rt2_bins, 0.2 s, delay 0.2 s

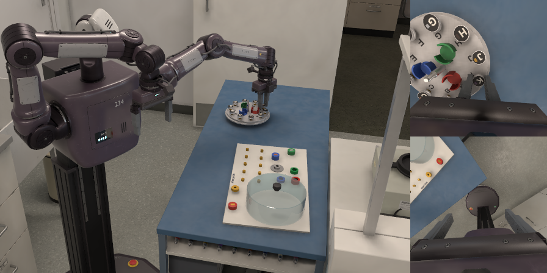R 305 37 1217, 0 0 -100, 0 -100 0, 110. L 109 832 929, 0 0 -100, 13 99 0, 24. Base. Camera 1333 -785 1952, -60 61 -51, 71 71 1

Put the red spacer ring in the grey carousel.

0 128 128 128 128 128 128 0 128 128 130 128 128 128 166 128 128 128
